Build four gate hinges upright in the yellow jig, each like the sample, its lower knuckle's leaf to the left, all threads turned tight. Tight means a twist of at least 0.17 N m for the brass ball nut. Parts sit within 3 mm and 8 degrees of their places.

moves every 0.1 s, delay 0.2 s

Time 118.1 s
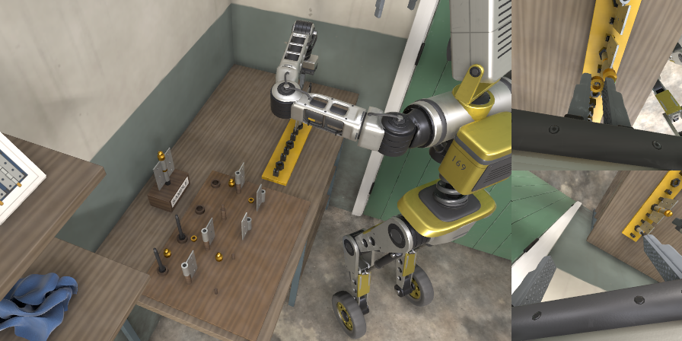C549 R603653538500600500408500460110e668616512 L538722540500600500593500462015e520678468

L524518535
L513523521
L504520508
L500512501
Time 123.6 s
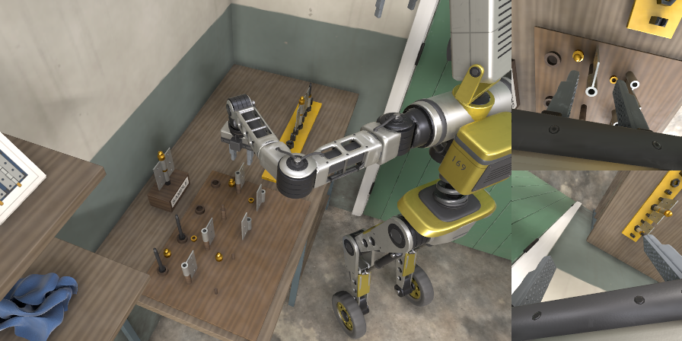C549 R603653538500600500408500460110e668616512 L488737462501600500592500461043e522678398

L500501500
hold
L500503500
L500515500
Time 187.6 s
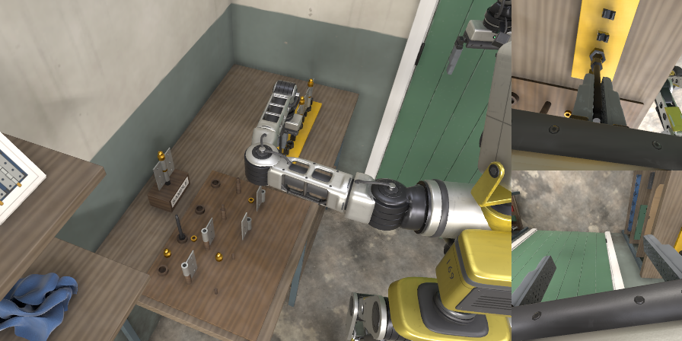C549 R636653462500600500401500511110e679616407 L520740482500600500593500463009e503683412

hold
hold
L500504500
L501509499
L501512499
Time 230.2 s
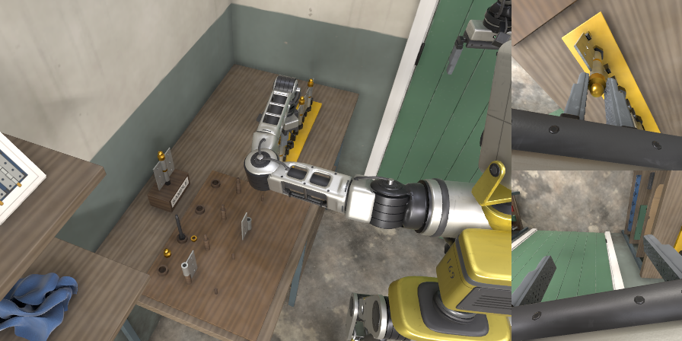C549 R636653462500600500401500511110e679616407 L520734482500600500469500595021e503688412

L500500500500559500500
L500500500500559501500
L500500500500559501500
L499500500500560501500
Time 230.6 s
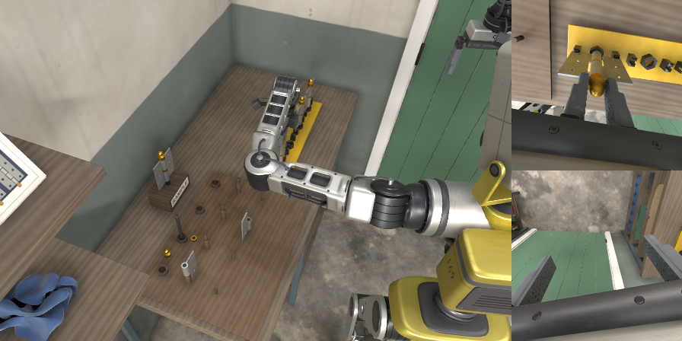C549 R636653462500600500401500511110e679616407 L520734482500600500554500584021e503688412

L499500500500560500500
L499500500500559500500e499495499
L500500500500559501500
L500500500500560501500
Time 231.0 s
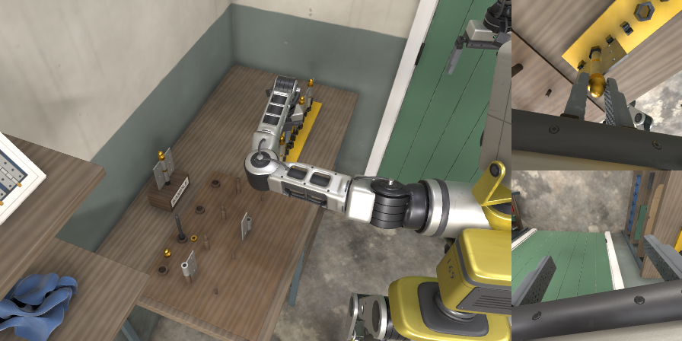C549 R636653462500600500401500511110e679616407 L520734482501600500600499500021e503687412

L499500500500560501500
L499500500500559500500
L499500500500559500500
L500500500500559500500
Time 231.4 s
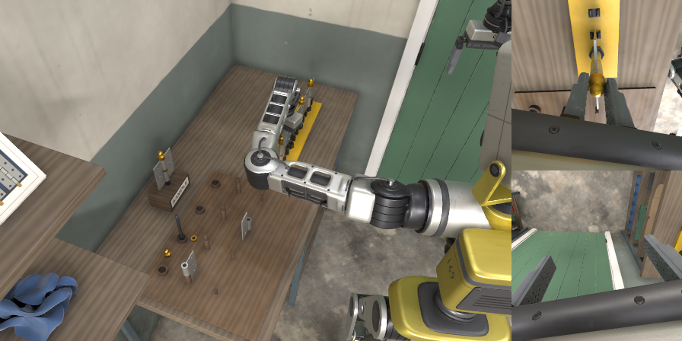C549 R636653462500600500401500511110e679616407 L520734482500600500572500430021e503687412

L500500500500560501500
L500500500500560500500
L500500500500559500500
L500500500500559500500
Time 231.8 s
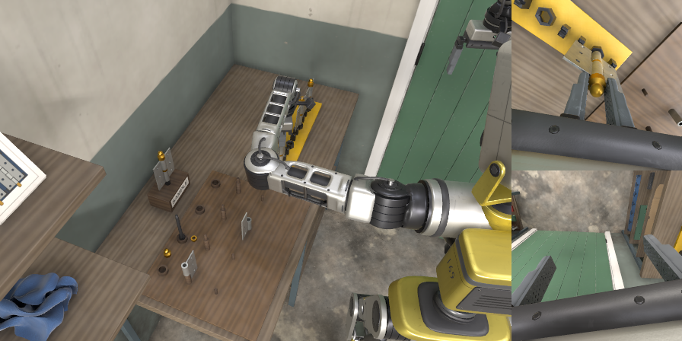C549 R636653462500600500401500511110e679616407 L520734482500600500491500400021e503687412

L500500500500560500500
L500500500500560500500
L500500500500559500500
L500500500500546500500
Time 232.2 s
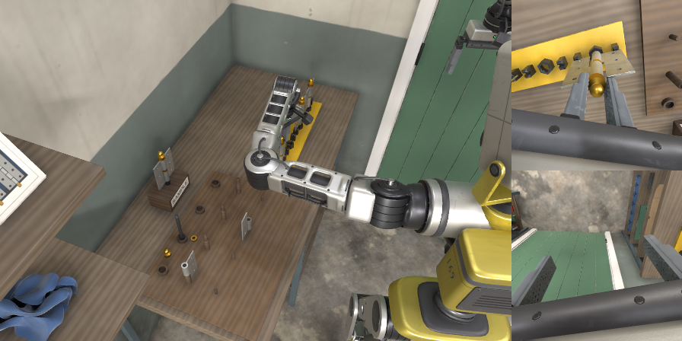C549 R636653462500600500401500511110e679616407 L520734482500600500417500444021e503687412

L500500500500523500500
hold
hold
L500500500500500500510
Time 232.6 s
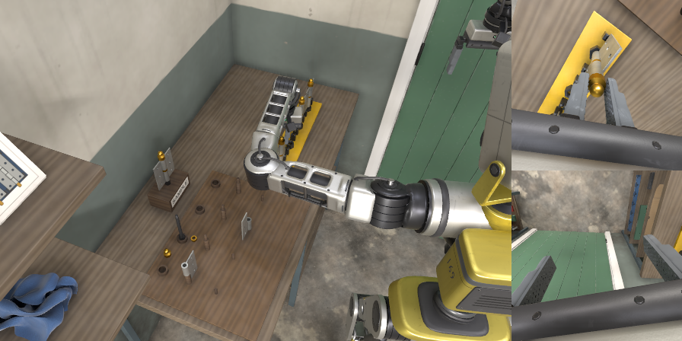C549 R636653462500600500401500511110e679616407 L520734482500600500400500504021e503687412

hold
hold
hold
L500500500500496500500
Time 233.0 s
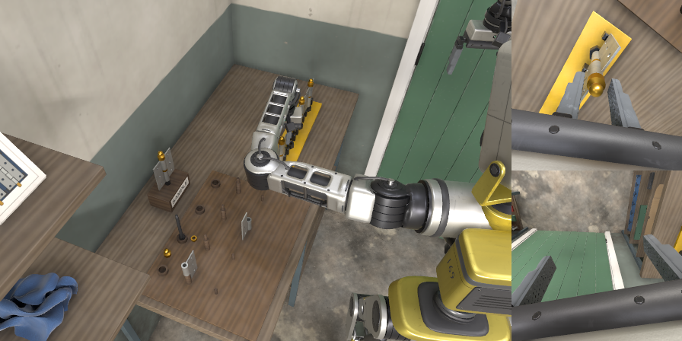C549 R636653462500600500401500511110e679616407 L520734482500600500400500505031e503687412

L500500500500475500500
L500500500500453500500
L500500500500443500500e500498501
L501500500500441500500
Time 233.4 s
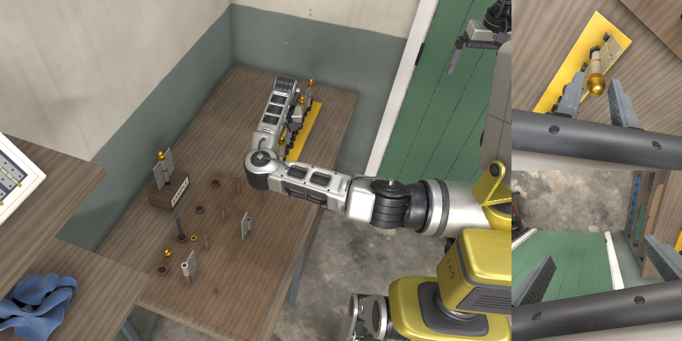C549 R636653462500600500401500511110e679616407 L520734482500600500401500489031e503687412

L500500500500440500500
L500500500500441500500
L500500500500441500500
L500500500500441500500
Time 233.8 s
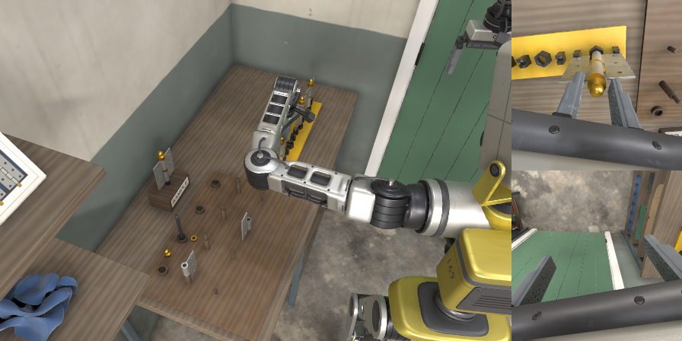C549 R636653462500600500401500511110e679616407 L520734482500600500444500417031e503687412

L500500500500440500500
L500500500500440500500
L500500500500441500500
L500500500500441500500
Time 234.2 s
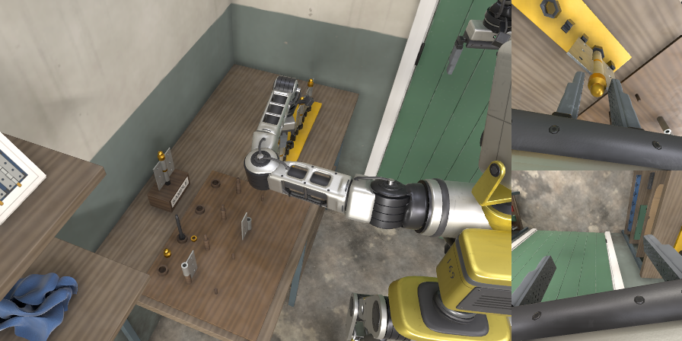C549 R636653462500600500401500511110e679616407 L520734482500600500528500404031e503687412

L500500500501441500500e499497499
L500500500501440500500
L500499500500440500500
L500500500500441500500
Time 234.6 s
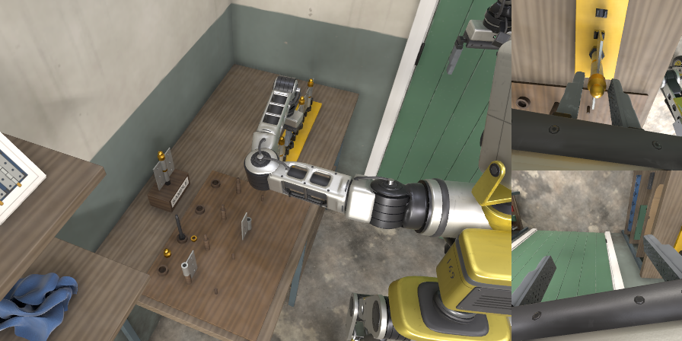C549 R636653462500600500401500511110e679616407 L520735482500600500592500461031e503687412

L500500500500441500500
L500500500500441500500
L500500500500441500500
L500500500500440500500
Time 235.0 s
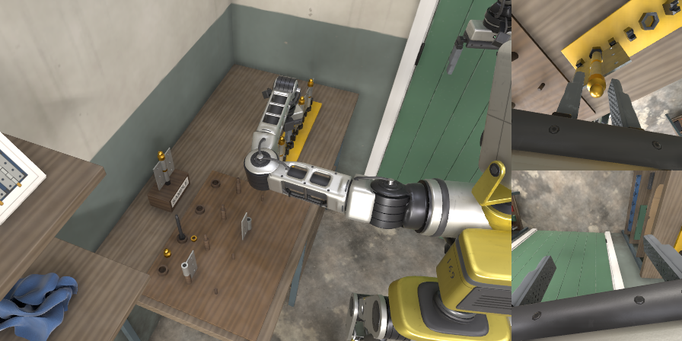C549 R636653462500600500401500511110e679616407 L520734482500600500588500547031e503687412

L500500500500440500500
L500500500500441500500
L500500500500441500500
L500500500500440500500
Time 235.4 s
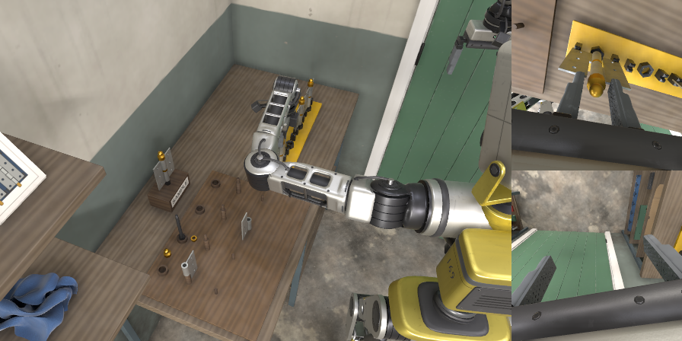C549 R636653462500600500401500511110e679616407 L520734482500600500519500598031e503688412

L500501500500440500500e499496499
L500501500500445500500
L499499500500466500500
L500500500500487500500
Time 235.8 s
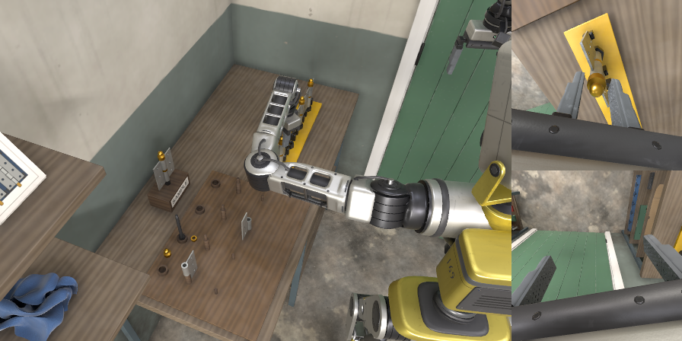C549 R636653462500600500401500511110e679616407 L520735482500600500436500577031e503688412

hold
hold
L500500500500501500469
hold
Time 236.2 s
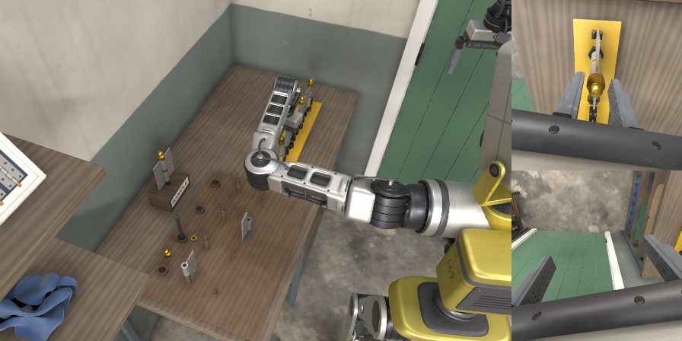C549 R636653462500600500401500511110e679616407 L520734482500600500415500553031e503687412

hold
hold
L500500500500504500500
L500500500500525500500
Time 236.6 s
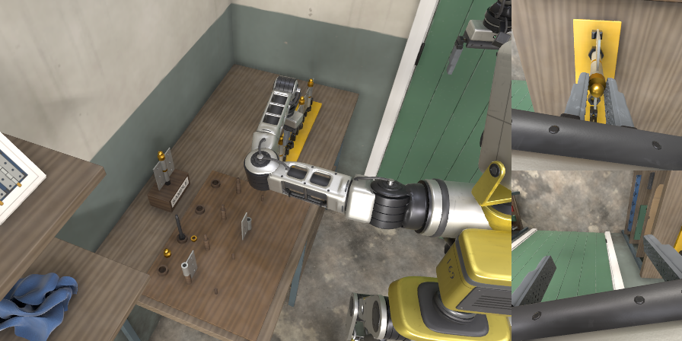C549 R636653462500600500401500511110e679616407 L520734482500600500416500554020e503687412

L500500500500547500500
L500500500500557500500
L500500500500559500500
L500500500500559500500
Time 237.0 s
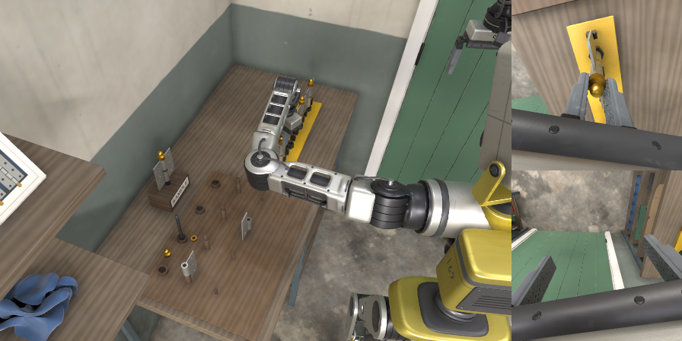C549 R636653462500600500401500511110e679616407 L520735482500600500440500580020e503688412

L500500499499559500500
L500500499499560500500
L500500500500560501500
L500500500500559501500
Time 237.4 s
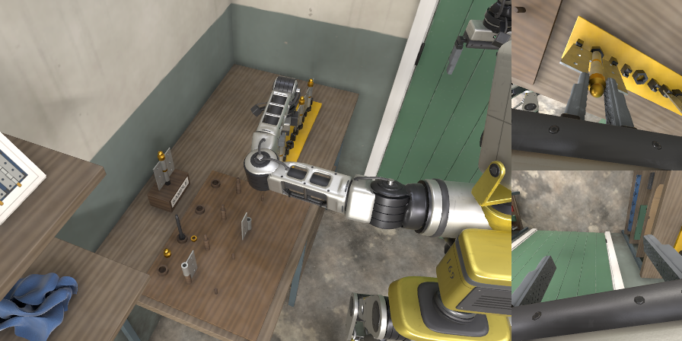C549 R636653462500600500401500511110e679616407 L520735482500600500523500597020e503688412

L499500500500559500500
L499500500500560500500
L500500500500560501500
L500500500500560501500
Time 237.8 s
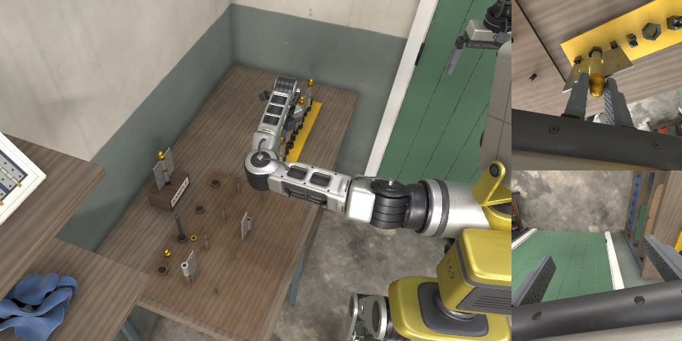C549 R636653462500600500401500511110e679616407 L520735482501600500590499543020e503688412

L499500500500559501500
L499500500500559501500
L499500500500560501500
L500500500500560500500
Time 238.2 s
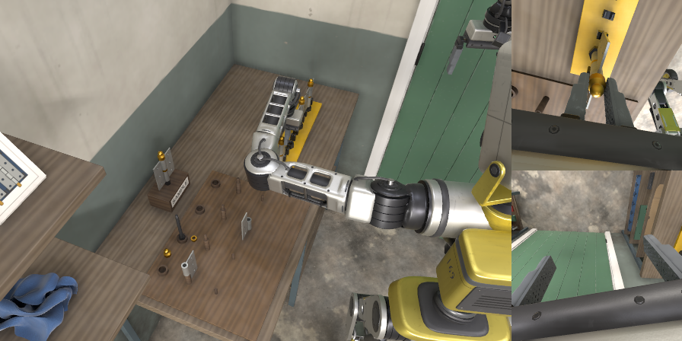C549 R636653462500600500401500511110e679616407 L520735482501600500590500457020e503688412

L500500500500559500500e499495499
L500500500500559500500
L500500500500560500500
L500500500500560500500
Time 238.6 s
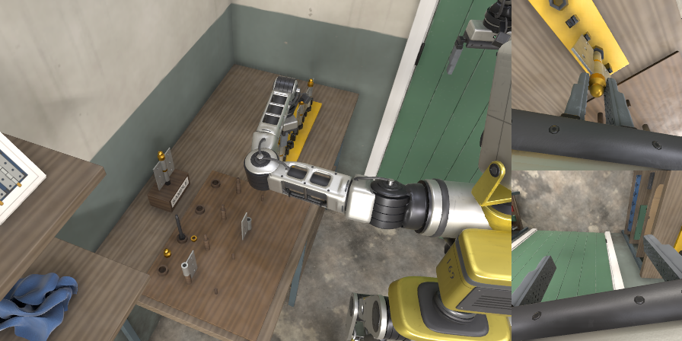C549 R636653462500600500401500511110e679616407 L520735482500600500524500403020e503687412

L500500500500560500500
L500500500500559500500
L500500500500559500500
L500500500500560500500
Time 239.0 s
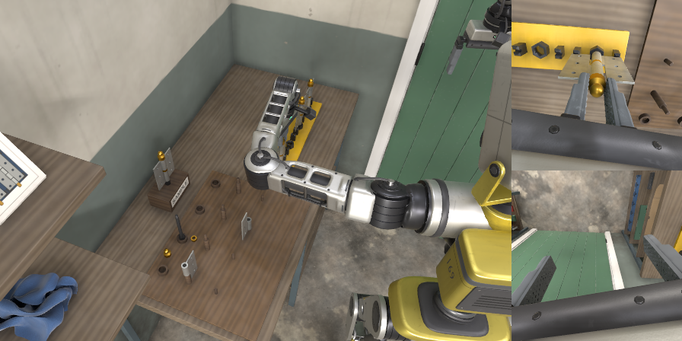C549 R636653462500600500401500511110e679616407 L520735482500600500440500420020e503687412

L500500500500556500500
L500500500500535500500
hold
hold
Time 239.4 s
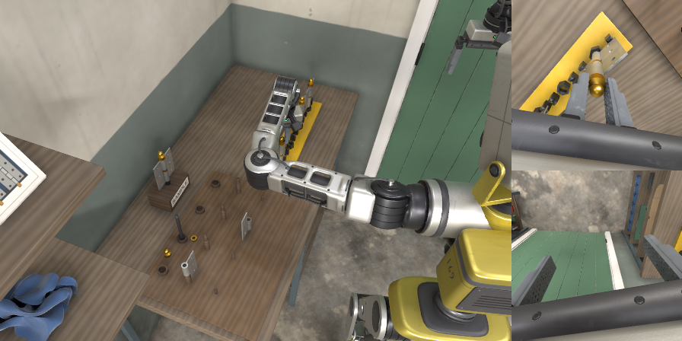C549 R636653462500600500401500511110e679616407 L520735482500600500400500494020e503687412

hold
L500500500500500500511
hold
hold
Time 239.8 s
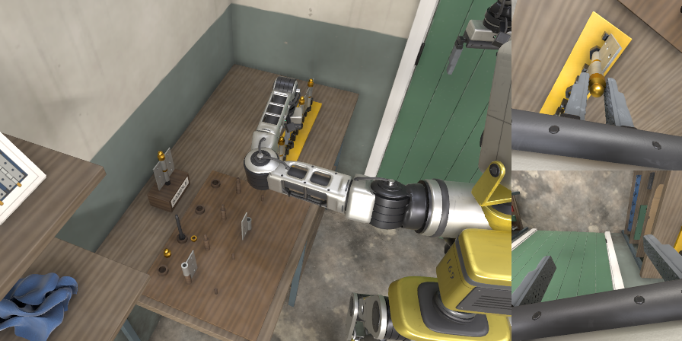C549 R636653462500600500401500511110e679616407 L520735482500600500400500505020e503687412

hold
L500500500500487500500
L500500500500463500500
L500500500500447500500
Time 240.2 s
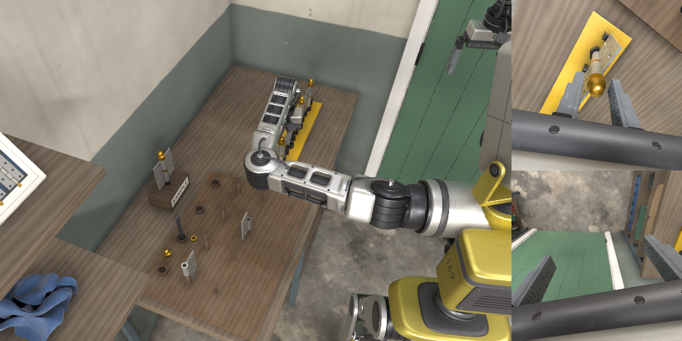C549 R636653462500600500401500511110e679616407 L520735482500600500400500503031e503687412

L500500500500442500500
L500500500500441500500
L500500500500440500500
L500500500500440500500
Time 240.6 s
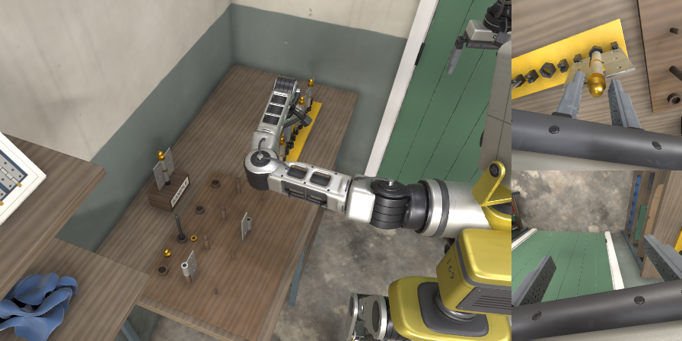C549 R636653462500600500401500511110e679616407 L520735482500600500426500433031e503687412

L500500500500441500500e500497501
L500500500500441500500
L500499500500440500500
L500500500500440500500
